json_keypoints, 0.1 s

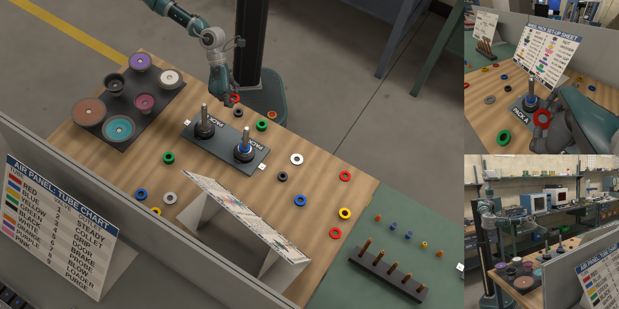R 599 -160 1015, 18 46 -87, 94 -34 1, 21, tips 18 21 107, 17 71 108, 6 44 66, -10 42 59, -21 41 53. Base. Camera 1716 -339 2506, -52 8 -85, 10 99 4
{"arm": {"points": [577.9, -215.9, 1119.4, 580.2, -153.2, 1015.1, 618.7, -167.1, 1015.7], "thumb": [17.7, 21.2, 106.9], "index": [16.7, 70.6, 107.9], "middle": [6.4, 43.7, 66.1], "ring": [-10.3, 41.9, 58.9], "little": [-21.4, 40.6, 52.8]}, "base": [0.0, 0.0, 0.000]}

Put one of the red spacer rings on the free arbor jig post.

{"arm": {"points": [578.1, -260.2, 1141.7, 597.0, -202.2, 1037.5, 619.8, -215.0, 1037.9], "thumb": [17.7, 24.3, 105.9], "index": [16.8, 66.4, 106.5], "middle": [6.4, 43.7, 65.5], "ring": [-10.5, 41.7, 58.6], "little": [-20.8, 40.6, 52.6]}, "base": [0.0, 0.1, 0.000]}
